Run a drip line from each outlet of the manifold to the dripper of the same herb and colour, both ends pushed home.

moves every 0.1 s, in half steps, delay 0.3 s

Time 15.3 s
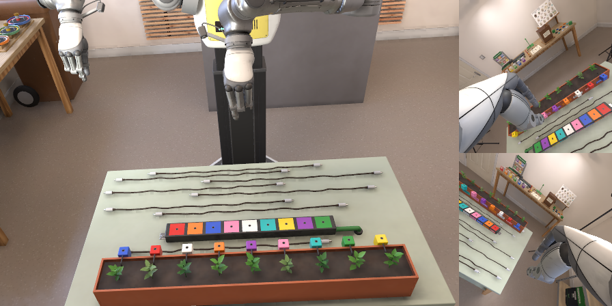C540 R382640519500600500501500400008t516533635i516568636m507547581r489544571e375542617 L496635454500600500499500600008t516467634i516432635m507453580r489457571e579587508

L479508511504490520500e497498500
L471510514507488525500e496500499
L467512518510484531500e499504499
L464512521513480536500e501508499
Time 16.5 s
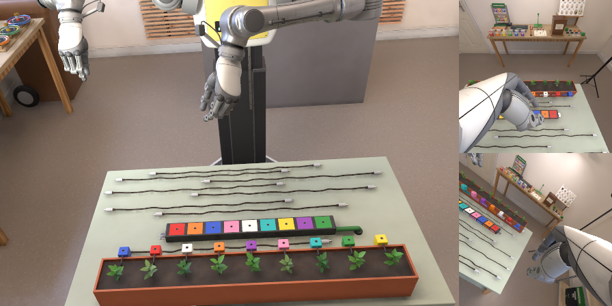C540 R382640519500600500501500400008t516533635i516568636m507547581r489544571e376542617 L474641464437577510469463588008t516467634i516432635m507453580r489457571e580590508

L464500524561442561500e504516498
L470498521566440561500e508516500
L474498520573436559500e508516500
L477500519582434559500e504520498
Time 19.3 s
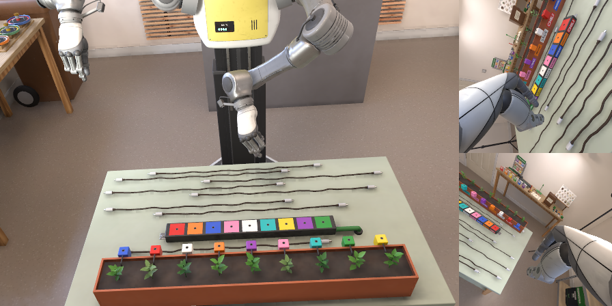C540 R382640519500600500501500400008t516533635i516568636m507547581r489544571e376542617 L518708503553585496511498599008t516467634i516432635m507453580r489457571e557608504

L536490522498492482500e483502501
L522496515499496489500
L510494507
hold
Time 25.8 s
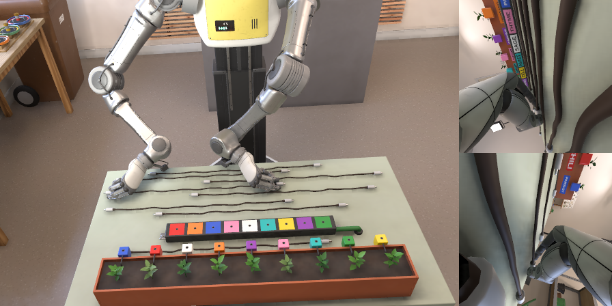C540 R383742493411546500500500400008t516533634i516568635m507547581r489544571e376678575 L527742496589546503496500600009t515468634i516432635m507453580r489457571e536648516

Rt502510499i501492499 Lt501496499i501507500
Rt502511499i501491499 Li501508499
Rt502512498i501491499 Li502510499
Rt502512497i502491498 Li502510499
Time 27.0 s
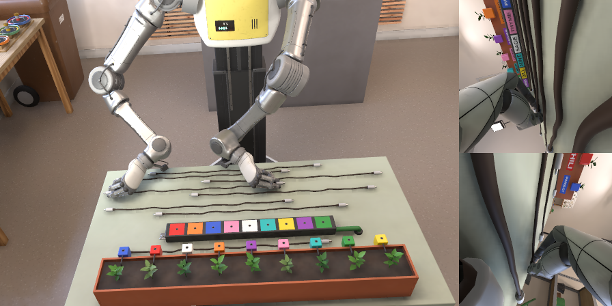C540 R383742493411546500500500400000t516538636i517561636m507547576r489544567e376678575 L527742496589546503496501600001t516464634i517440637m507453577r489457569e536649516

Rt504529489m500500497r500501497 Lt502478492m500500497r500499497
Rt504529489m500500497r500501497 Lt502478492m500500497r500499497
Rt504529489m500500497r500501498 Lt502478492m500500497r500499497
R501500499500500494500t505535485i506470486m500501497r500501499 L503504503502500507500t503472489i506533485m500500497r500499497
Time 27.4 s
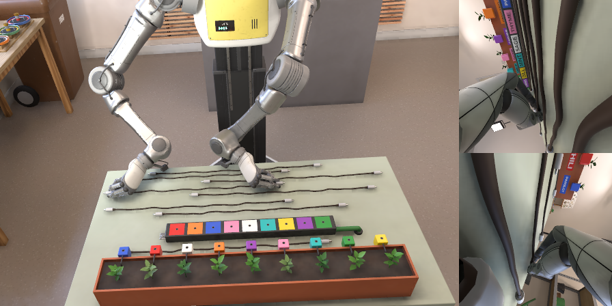C540 R383742493411546500500500400000t516538636i517561636m507547572r489544563e376678575 L527742495589546503496501600000t516463634i517441637m507453574r489457565e536648516

R504486490499502486500t505537484i506469485r500502499 L506496500501500514500t503471488i507534484m500500497
R509464478498502476500t505537484 L511482491498498526500t504470487m500499498r500499499
R513442468496502466500t504532486i506471486 L516466482496498534500t504469487m500499498r500498499
R518428460495502461500t503524491i504479491 L520454475495496538500t504469487
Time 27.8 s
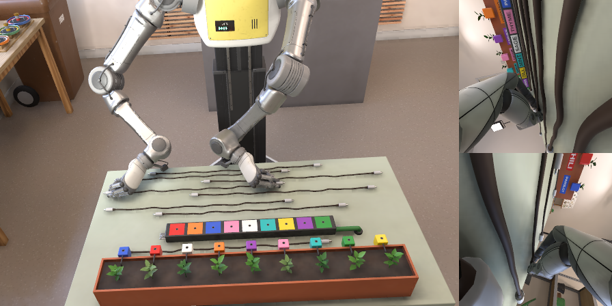C540 R383742492412548501499500400000t516538636i517561636m507548568r489546561e375677575 L527742495588548503496501600000t516464634i517441636m507453570r489455561e538647514

R520426451495502461500t502519494i503483494e477462481 L521452471495496541500t504469487
R523432442495502461500t502519494i500482493e483466471 L520454464495496541500t504469487
R527436435494504459500t503518494i497481492 L518458460495498541500t504469487
R532440432495504458500t503519494i501481493 L515460457495498541500t504469487
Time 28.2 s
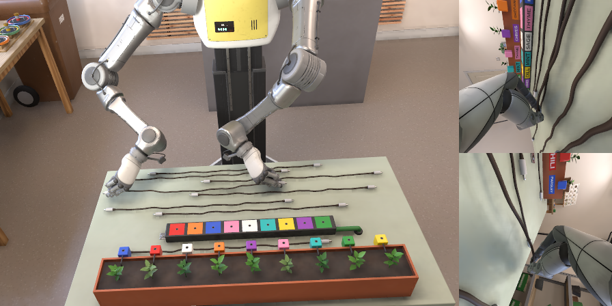C540 R386731485426567501498498400000t517540636i523561637m507548568r489547560e370671574 L529736491574567503494502600001t516464634i517442636m507452568r489453560e553635508

R538442429497502459500t503519494 L515462457495498541500t504469487e582452499
R541446426495502461500t503521493i503480492 L512464454495496541500t504469487
R543448423495502461500t503523492i504477491 L511468453495496541500t504469487
R547452421494502459500t504526490i505474489 L509470451496498540500t504469487
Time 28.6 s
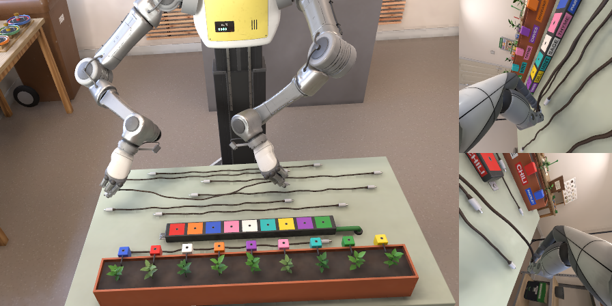C540 R393720471449586500494497400000t516539636i517562637m507548568r489547560e369666567 L531728482551586501492504600001t516464634i518442636m507452568r489453560e571624506

R553454421494502459500t504529488i505471487e529492442 L505472450493498540500t504469487e570484518
R557460422495502461500t505532487i506469486e534492442 L499474450493498540500t504469487e562492518
R563462422495502461500t505534485i507466483e541496440 L491478451495498541500t504469487e555502520
R570466426494504459500t505534485 L484480453495498541500t504469487e545514519
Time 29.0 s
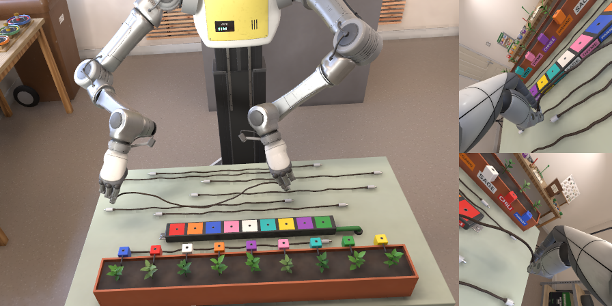C540 R403710454475597498492496400000t517539636i517562636m507548568r489547560e374664556 L531722472525597499489504599001t516464634i518442636m507452568r489453560e587618509

R576470429494504459500t505534485 L477482454493496543500t504469487e539524519
R583474433494502459500t505534485i507467484 L468484458493496543500t504469487e526532516
R588476437495502461500t505534485 L460488458493498540500t504469487i506532484
R592482441494502462500t505534485 L452490461493498540500t504469487
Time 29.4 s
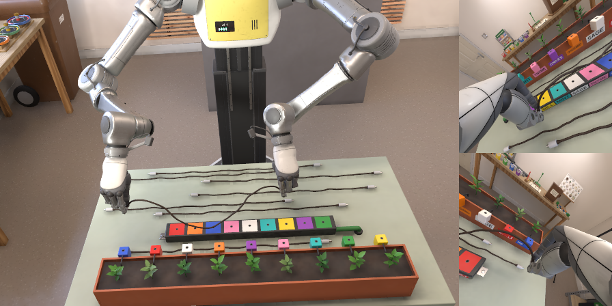C540 R418703438504600496488496401000t517539636i517562637m507548568r489547560e383664545 L527718461497600496486504599001t516464634i518442636m507452568r489453560e597619513

R595486446494504462500t505534485 L446494464495498538500t504469487
R594496453496504469500t505534485 L443502470494498533500t504469487e486554506
R589508459496502478500t505534485 L442514474495498526500t504469487
R575526471498500487500t505534485 L447530481496498516500t504469487
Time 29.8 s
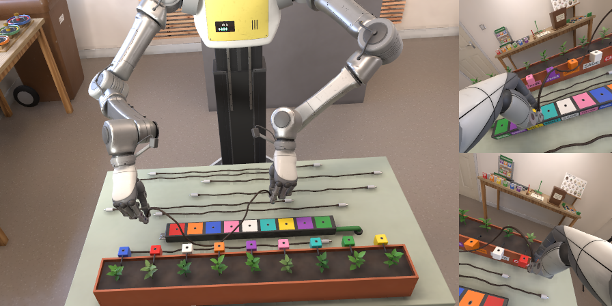C540 R437699424531595493486497401000t517539636i517562637m507548568r489547560e395666535 L518715452470595492482503598001t516464634i518442636m507452568r489453560e600627515

R553544483t505534485 L457544488t504469487
R532546494499502499500t505534485 L470546494t504469487
R514536499497502500500t505534485 L484536499t505469487
R504522504t504531488i506469486 L496522502t504472489i505529487e485520502
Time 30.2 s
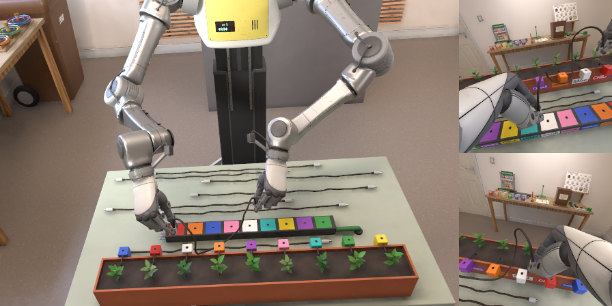C540 R454702416545589492485498401000t517539636i517562637m507548568r489547560e408668530 L506719447456589489481502598001t516464634i518442636m507452568r489453560e593638515

Rt503522492i504477491 Lt503480493i503521492
Rt502518494i503482493 Lt503485495i503516494
Rt502518494i502481492 Lt503484495i502517494
Rt503518494
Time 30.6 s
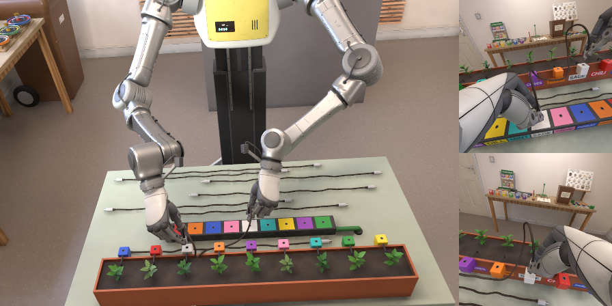C540 R457708415545589490484497401000t517539636i517562637m507548568r489547560e411670530 L503725446456589489481503598001t516464634i518441636m507452568r489453560e590642516

Rt503519494i503481493 L500498503
hold
R503500503501500501500 L500498503501500499500
R503504503503500506500 L500502500503500494500
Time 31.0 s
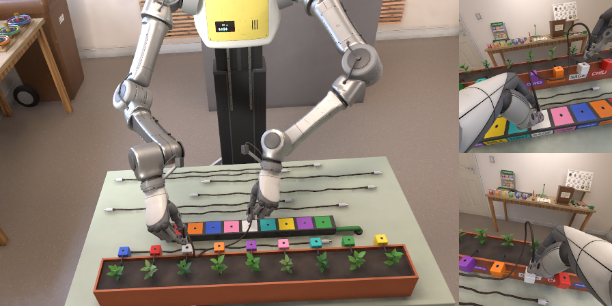C540 R457708415545589490484497401000t516539636i518562636m507548568r489547560e411670530 L503725446456589489481503598002t516464634i518441637m507452567r489453560e590642516

R503508503503500508500 L500504497505500491500
R502510504 L500508497
R502512504500500503500 L500508500t504481494i503518493
R500510503 L500512503t504483495i503516494
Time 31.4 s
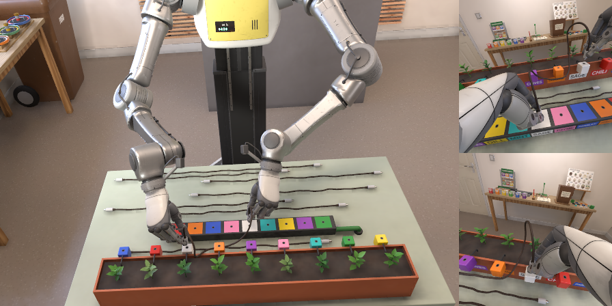C540 R457709415543590492484498401000t516539636i518562637m507548568r489547560e412669530 L503726446458590490481502598002t516465634i518441636m507452567r489453560e588641515

R500508503 L501508501t504483495
R500508503 L501508501
R500508503 L501506501t504484495i502517494
Rt504520493i503478491
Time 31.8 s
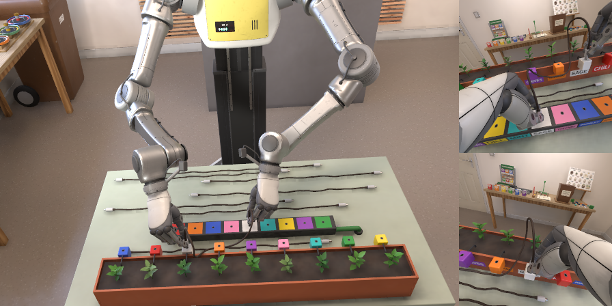C540 R457712415541591492484498401000t516539636i518562637m507548568r489547560e412670530 L503728445459591491481501598001t516464634i518441637m507452567r489453560e587642515

Rt504524492i503475490 Lt504482494i502520493
Rt505527490i501472487 Lt504479493i503523491
Rt506530488i499470485 Lt505476491i505526489
Rt506533486i504467484 Lt505473489i505529487
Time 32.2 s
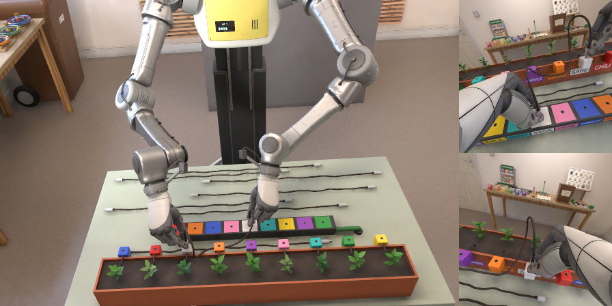C540 R457713416541591492484498401000t517539636i524561637m507548568r489547560e413670530 L503729445459591491481501598001t516464634i518440637m507452567r489453560e587643515

Rt506535485i506467483 L500500503t506471488i505530486
Lt506469486i506532484
hold
Rt507538483i507465481 Lt506466485i507535482
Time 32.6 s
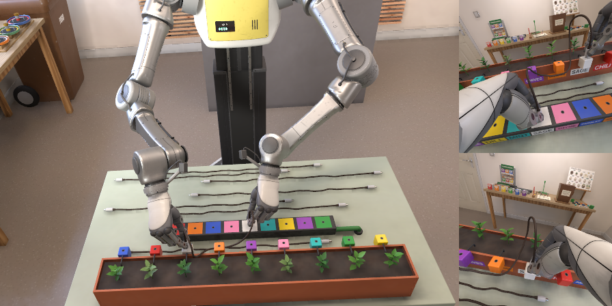C540 R458713415541591492484498401000t516539636i517561636m507548568r489547560e413670530 L503729445459591491481501598001t516464634i518441637m507452567r489453560e587643515

R503504503t507538482i507464480 L500502503t506466485i507536482
R503506503t507539482 L500504503i507537481
R503510503t507539482 L500508503
R500512503 L500512503
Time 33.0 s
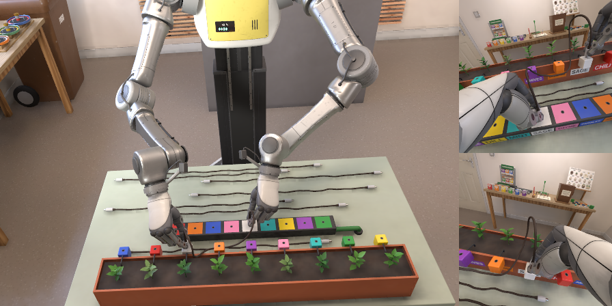C540 R458713415541591492484498401000t516539636i517561636m507548568r489547560e413670530 L503729445459591491481501598000t516463634i517441637m507452567r489453560e587643515

R500516503 L500514503
R500520503 L500516503501500499500
R500522503 L500518503e489504498
R501520501 L499518501
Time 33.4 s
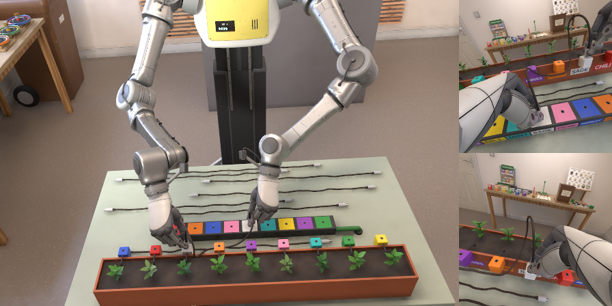C540 R458713415541591491484498401000t516539636i518561636m507548568r489547560e413670530 L503730445459591491481501598000t516463634i518441637m507452567r489453560e586644515

hold
hold
R503510503
R503504503t506530488i505472487
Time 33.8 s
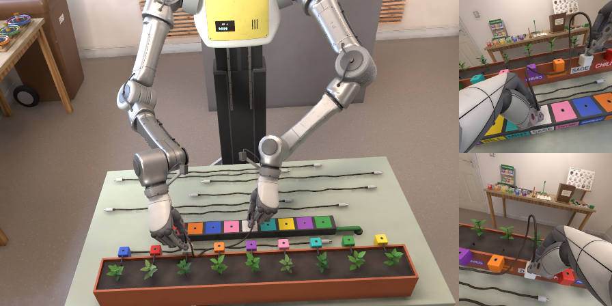C540 R458715415541591491484498401000t516539636i518561636m507548568r489547560e414670529 L503731445460591491481501598000t516463634i518441637m507452567r489453560e585644515

Rt502510497i502490497
Rt500499500i501500500 Lt504467485i507538480
Ri500501500 Lt504467485
Rt500499500 Lt504467485
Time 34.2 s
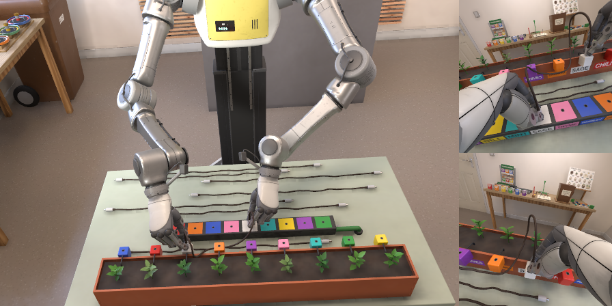C540 R458714415541591492484498401000t516539636i517561636m507548568r489547560e414670529 L503731445460591491481501598000t516463634i518441637m507452567r489453560e585644515

R501502501i500500499 Lt504466485i507537480
Rt500497499i500501499 Lt504466485
Rt499494499i499505499m500499503r500498503 Lt504466485i507536481
Rt499493499i498508499m500500505r500497507 Lt504466485
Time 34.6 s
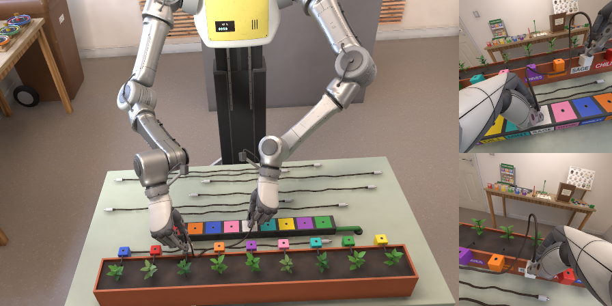C540 R458715415541591492484498401003t516537636i518564637m507548568r489547560e414671530 L503731445460591491481501598001t516464634i518442636m507452567r489453560e586644515

Rt499496499i498506499m500497506r500497507 Lt504466485
Rt500500499i499502500m500499507r500499506 Lt504466485
Rm500501505r500500504 Lt504466485
R500498500t500501500i500498500m500501504r500500503 Lt504466485
